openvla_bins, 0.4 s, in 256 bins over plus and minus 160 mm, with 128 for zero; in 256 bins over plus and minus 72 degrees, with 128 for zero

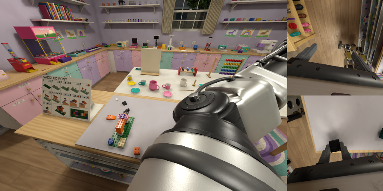R 266 286 484, 0 81 59, 0 -59 81, 30. L -473 300 -101, 0 81 59, 53 -50 69, 110. Base. Head -58 36. Camera 561, 0 -81 -59

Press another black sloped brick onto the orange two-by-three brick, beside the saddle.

98 59 158 128 150 144 0 128 128 128 128 128 128 255 128 128 128 128 128
